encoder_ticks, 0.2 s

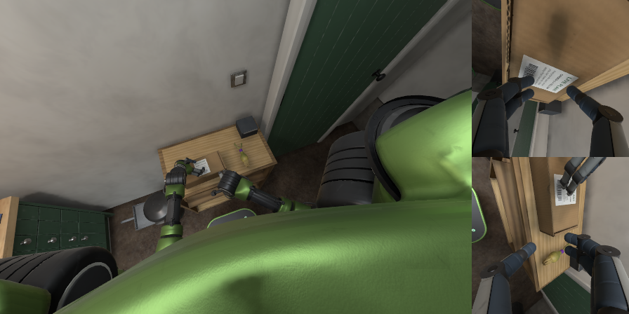R joints -46 -22 117 1 -97 42, 327 -43 199, 61 5 -79, 79 6 62, 44, tips 0 -31 146, 12 30 147, -12 30 147. L joints -12 -13 93 -4 -31 -127, 473 77 129, 22 -51 -83, 90 43 -2, 50, tips 0 34 145, 12 -33 146, -12 -33 147. Torso joints 845. Base. Camera 88 -19 1027, 38 -13 -92, -33 -95 0
1522,1794,3384,2063,950,2522,44,0,-31,146,12,30,147,-12,30,147,1911,1904,3102,1998,1700,604,50,0,34,145,12,-33,146,-12,-33,147,845,0,0,2048

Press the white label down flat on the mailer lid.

1522,1794,3385,2063,950,2523,44,0,-31,146,12,30,147,-12,30,147,1983,1861,3210,2097,1636,474,51,0,34,145,12,-33,146,-12,-33,146,845,0,0,2048
